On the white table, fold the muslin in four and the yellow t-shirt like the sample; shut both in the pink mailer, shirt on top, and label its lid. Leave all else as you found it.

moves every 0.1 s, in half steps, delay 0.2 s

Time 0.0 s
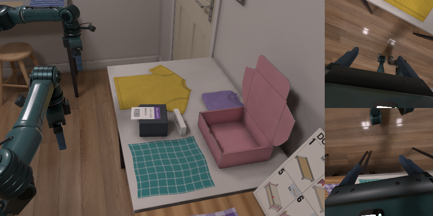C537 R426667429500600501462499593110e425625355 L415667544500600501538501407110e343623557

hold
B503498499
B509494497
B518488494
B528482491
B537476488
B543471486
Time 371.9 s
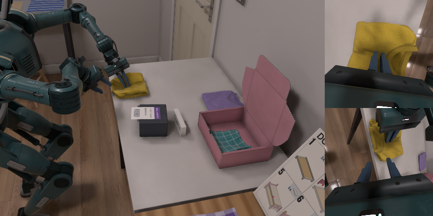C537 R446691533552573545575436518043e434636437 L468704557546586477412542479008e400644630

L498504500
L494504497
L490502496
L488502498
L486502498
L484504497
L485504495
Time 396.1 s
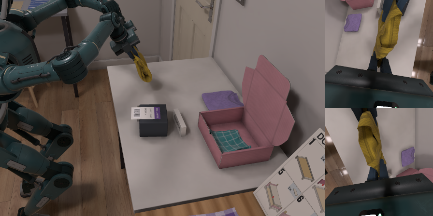C537 R481657540543586526585451520006e436619454 L478662564552577463415548480010e393626634

R521490497500500502500 L519488497498500502500
R519490497500500502500 L518490499500500502500
R516490499 L516492499500500502500
R514492500500500502500 L512492498500500502500
R508496499 L506494499
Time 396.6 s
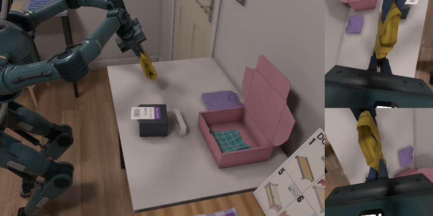C537 R487654539541587526586453520006e437619457 L484658563551577462414546479010e397626630

hold
hold
L500500500
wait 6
B501498500
B503495500
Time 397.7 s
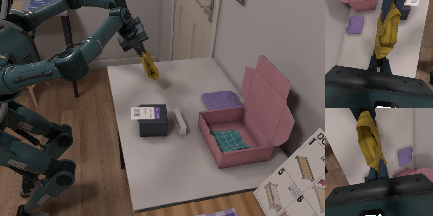C537 R488653539541588526586454521006e437619458 L484657563551578462414546479010e398626629

B505491500
B507488500
B509485500
B511482500
B512479500
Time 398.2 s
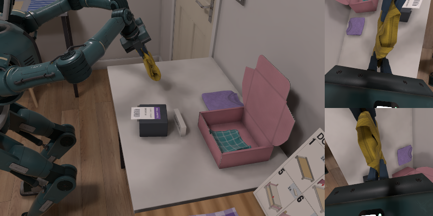C537 R491653536541588526586454521006e439619455 L488657560551577462414546479010e401626626

B513476499
B515473499
B516471500
B518469500
B519467500
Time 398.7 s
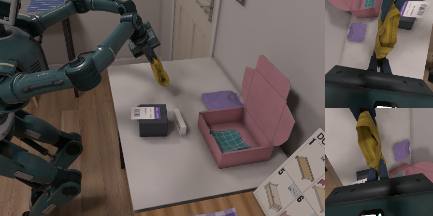C537 R501653525541588526586454520006e448619445 L498657549551577462414546480010e410626616

B520465499
B521464499
B521463500
B522462500
B522460500
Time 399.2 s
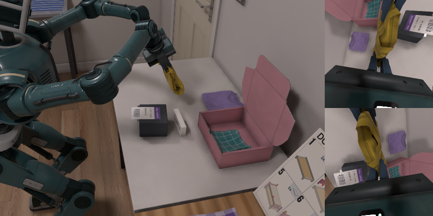C537 R516653509541588526586454520006e462619429 L512657533551578462414546480010e424626601

B523460499
B523460499
L500500500 B523461500
B522461500
B522461500
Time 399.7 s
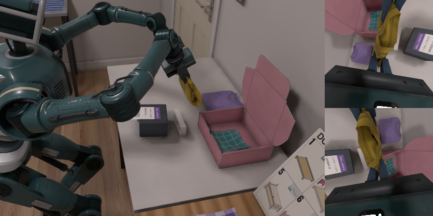C537 R532653491541588526586454520006e479619411 L529657515550578462414546480010e441626583

B522462499
B521463499
B520465500
B519466500
B518468500
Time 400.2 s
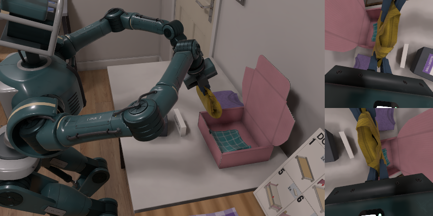C537 R548653473541588526586454520006e495619394 L545657497550578462414546480010e457626565

B517470500
B516473500
B514476499
B512478499
B511481500
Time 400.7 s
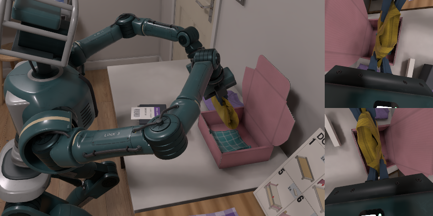C537 R562653459541588526586454520006e510619377 L559657483550578462414546480010e472626549

B509484500
B507487500
B505490500
B504493500
hold
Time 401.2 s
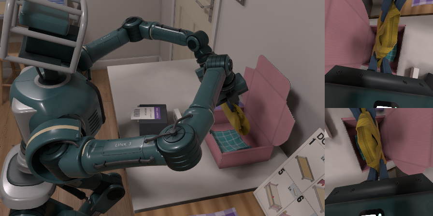C537 R568653452541588526586454520006e516619370 L565657476550578462414546480010e479626542

hold
hold
hold
hold
hold
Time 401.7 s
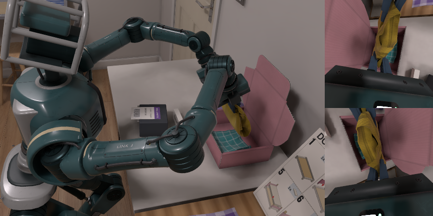C537 R569653451541588526586454520006e517619370 L565657475550577462414546480010e479626541

hold
hold
hold
R504502503 L504502503
R507506505 L508506503
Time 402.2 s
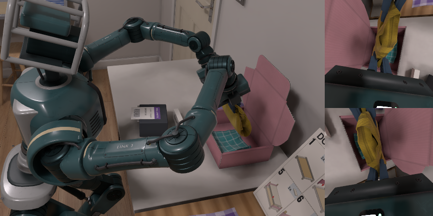C537 R569653451541588525586454520006e517619370 L565657475550578462414546480010e479626541

R511510506 L509508506500500500500
R511508506500500498500 L511508506500500498500
R511508508 L511510508
R511510508 L511512508
R513512508 L513512508
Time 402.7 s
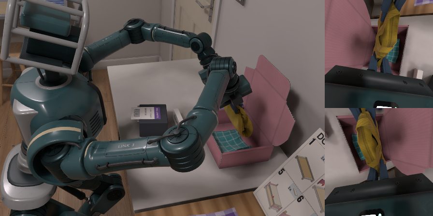C537 R571655452542587526586453520006e517620371 L567659476551577462414547480010e480627541

R513514508500500498500 L513512506500500498500
R513514506 L513512506
R515514507500500498500 L513514508
R515516509 L513516508
R512518510500500498500 L513518508500498498500
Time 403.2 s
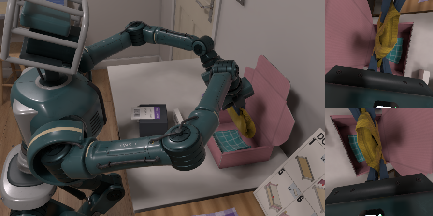C537 R574658454543587526586452520006e518622374 L571662478552577462414548480010e481629541

R513518508 L513518508
R513518506500500498500 L513518508500500498500
R513520506500498498500 L513520506
R513520506 L513520504500500498500
R511522506502500498500 L513520504
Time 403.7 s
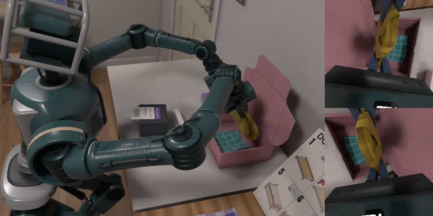C537 R578663457544586526585451520006e519624376 L574667480553576463415549480010e482632540

R512524504 L513522506502500500500
R512526504502502500500 L511524506
R512526504502502500500 L512526504502502500500
R512528504502502500500 L513528506502502500500e508508491
R510528504504502501500 L513526504502502500500
